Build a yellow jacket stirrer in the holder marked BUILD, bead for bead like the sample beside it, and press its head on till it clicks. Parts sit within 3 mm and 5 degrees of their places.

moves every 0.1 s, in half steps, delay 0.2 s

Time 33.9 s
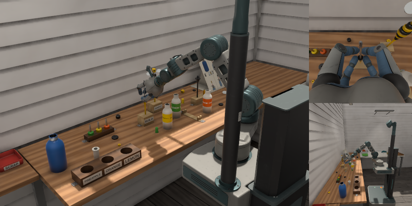C525 R481677659450564558583554512021t500482656i516500655m500521657r478500657e560594585

R500506500e500506500
R500502500e500498500
hold
hold
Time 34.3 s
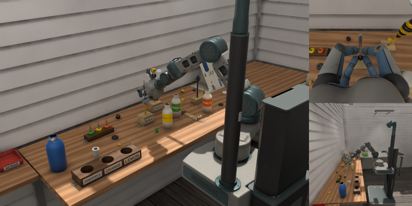C525 R481680659450564558583554512021t500482656i516500655m500521657r478500657e560596585

hold
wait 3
R497496503t500499500i501500500m500496498r504500498
R496492505t500495500i506500501m500501499r499500499
Rt500490501i511500502m500507500r494500500
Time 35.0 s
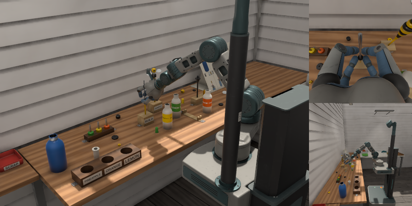C525 R481680659450564558583554512021t500482656i516500655m500521657r478500657e560596585

R499498502t500490501i512500502m500508500r493500500
Rm500508501r493500501
Rm500504501r496500501
hold
